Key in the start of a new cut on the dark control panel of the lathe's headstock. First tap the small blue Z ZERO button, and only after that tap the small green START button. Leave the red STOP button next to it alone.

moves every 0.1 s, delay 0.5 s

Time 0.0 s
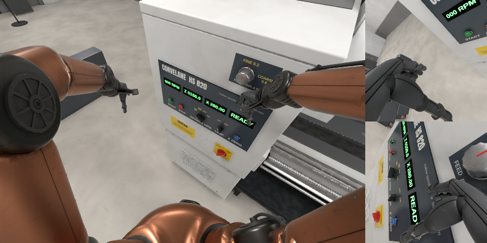C551 R554604347500600500488500599081t513490603i518589604m503590605r489590602e555518258 L442612369500600500511500401081t513510603i518411604m503411605r489410602e450527278

hold
Rt506503501i500503499m500501500
Rt531522501i501508497m500508499r500503499
Rt549548489i503521488m500521494r499511496
Rt543570472i504527481m500528489r497524487
Rt510575460i504523481m500525486r496526483
Rt488554469i502514486m500518486
Ri501503497m500508494r497509494
Rt492508495i499499502m499504496
Rt495496504i494478517m498487509r498499500
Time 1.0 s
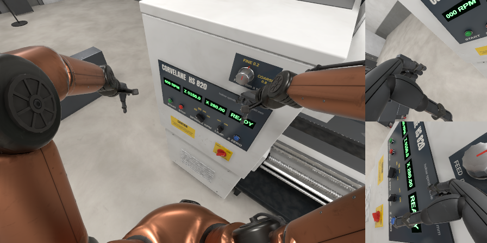C551 R554604347500600500488500599077t542508604i519597601m503599604r489594601e555518258 L442612369500600500511500401081t513510603i518411604m503411605r489410602e450527278

R503499504t493483509i492450524m498442510r498465507
Rt484472509i494433517m499419483r500434488
Rt475464501i497446506m502433461r501435464
Rt477469495m501471461r501462456
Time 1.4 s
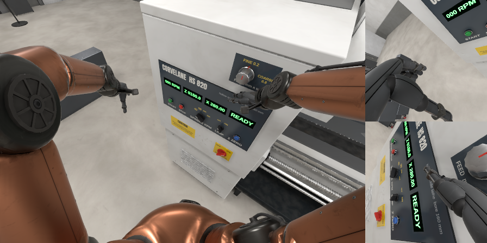C550 R553604347500600499488501599026t554582565i522619583m505622592r490608594e556519258 L442612370500600500511500401081t513510603i518411604m503411605r489410602e451527279

Rt484479496m501494481
Rt493491496i500498499
Rt497497498i500497499r501500496
Rt499498498i501497499m500500499 Lt506497501i500497499m500499500
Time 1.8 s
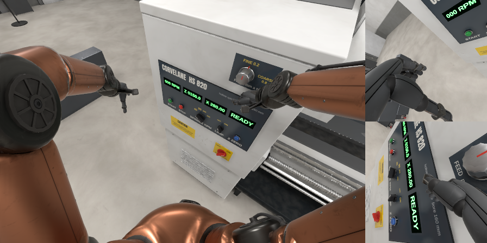C551 R554604347500600500488500599000t543570574i514574608m504566602r490571601e556519257 L442612369500600500511500401081t513510603i518411604m503411605r489410602e450527278

Rt499498499i500498499r500500499 L500499499t531478501i501492497m500492499r500497499
Rt499499499 Lt549452489i503479488m500481496r499490496
Lt543430472i504474481m500470487r497477487
Rt499500500i500501501 Lt510425460i504477481m500471483r496474483
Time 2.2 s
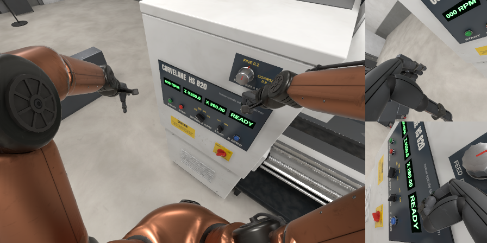C551 R554604348500600500488500599000t520539569i514545606m505537563r491534557e556518258 L442612369500600500511500401081t513510603i518411604m503411605r489410602e450527279

Lt488446469m500484489r497483488
Rt499500500 Li501496496m500492493r499492493
Lt492492495i499500500m500498498r499497497
Lt495504504i494520515m500520512r500507506
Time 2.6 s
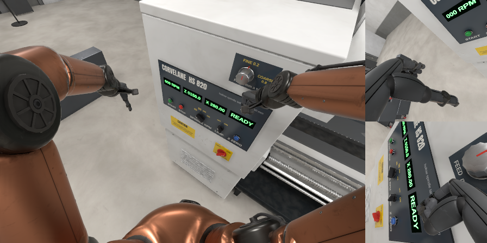C551 R554604347500600500488500599000t519537568i515539604m505537562r492534555e555518258 L442612369500600500511500401077t543492604i519403601m503402604r489406601e450527278

Lt493517510i492548522m500560514r502542517
Lt484529509i494566516m501583486r505576499
Lt475536501i498552505m502565462r506573467
Lt477530494i500527498m502531464r504543458
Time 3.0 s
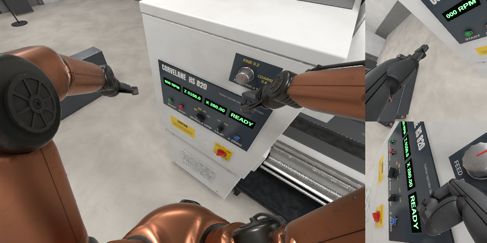C551 R554604347500600500488500599000t518537567i515540604m505537562r491534555e555518257 L442612369500600500511500401027t554418565i522383585m503375589r486382586e450527278

Lt484521495i500506499m501507483r502512472
Lt491510496i500504499m500502494
Lt495504498i500503499m500500496r500500495
R498505498501498498500 L502504503502500498500t497502498i500505499m500500497
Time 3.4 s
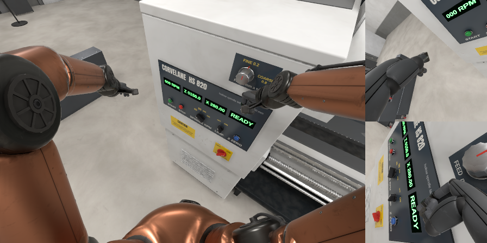C551 R554604347500600500488500599000t518537567i515540605m505537562r491534555e555518257 L442612369500600500511500401000t543431574i514428608m504433602r488424601e450527278

R495513496502495494500 L505510509505499495500t499501499
R493523496503493490500 L508517515508498492500
R493529498504492488500 L509521518509498491500
R492533500505491488500 L510523519510498490500
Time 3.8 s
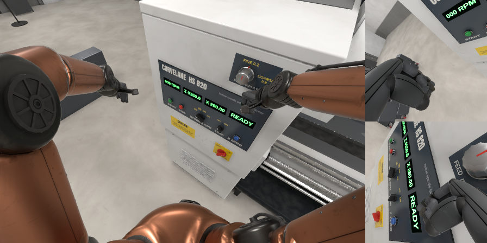C551 R554604347500600500488500599000t518537567i515540605m505537562r491534555e555518258 L442612369500600500511500401000t520461569i514455606m505463565r492467559e450527278

R493535502505492487500 L511522518511498490500
R494536503505493487500 L511522517511498490500
R495539504506493486500e459511544 L512523519511498489500
R496543506507493484500e446520552 L514526521512497488500
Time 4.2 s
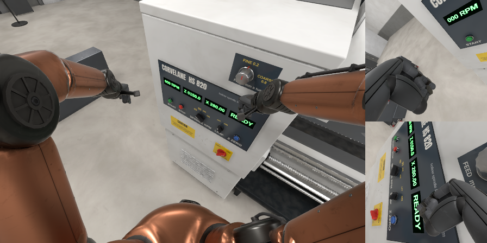C551 R552610347508600503482499598000t518537567i515540605m505537562r491534555e554519259 L445616373506600506513505401000t518463567i514460604m505463563r492466556e447529282

R496544507507494483500 L515528522513497487500
R498542507508495483500 L516528522514497487500
R500539504509495483500 L517528521514497487500
R502535502509496483500 L518528520513497488500
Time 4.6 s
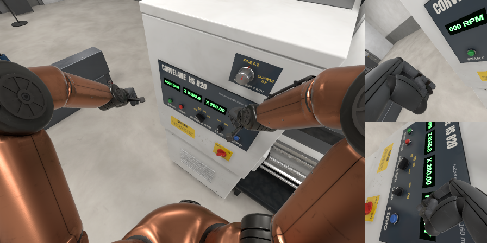C551 R550624347526596512470497595000t518537567i515540605m505537562r491534555e546520272 L450625381520596521517518403000t518463567i514460604m505463563r492466556e436536289

R504530499509497483500 L518529520513497488500
R505525497510498483500 L518529521513496488500
R506520492511499483500 L518529521514496488500
R506515489511499483500 L518528520514496488500
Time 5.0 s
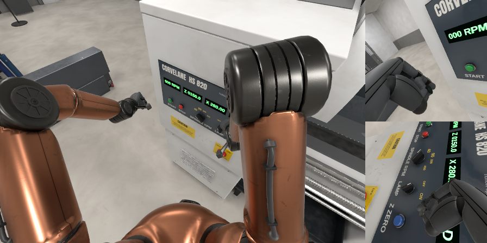C551 R550642350547585524461496592000t518537568i515540605m505537562r491534555e522533294 L457637391535585539526531409000t518463567i514460604m505463563r492466556e426552299

R507509487509499485500 L516525517512497489500
R506504487507500488500 L514520514509497492500
R504501490505500492500 L509512509506498495500
hold
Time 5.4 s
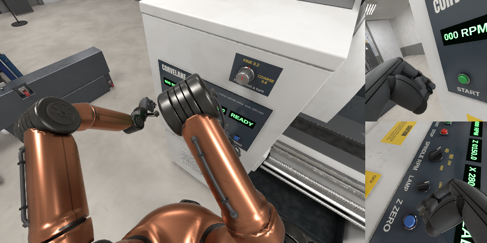C551 R551655351565566537455494589000t518537568i515540605m505537562r491534555e499557306 L464648401547568556538542417000t518463567i514460604m505463563r492466556e423574310

hold
hold
R507500509
R513500517
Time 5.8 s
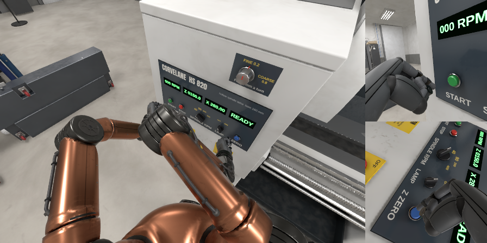C551 R555659346577546545452493588000t518537568i515540605m505537562r491534555e487577307 L471658409553550569549548427000t518463567i514460604m505463563r492466556e427596315

R516500520
R514499519
R511499514
R508499509
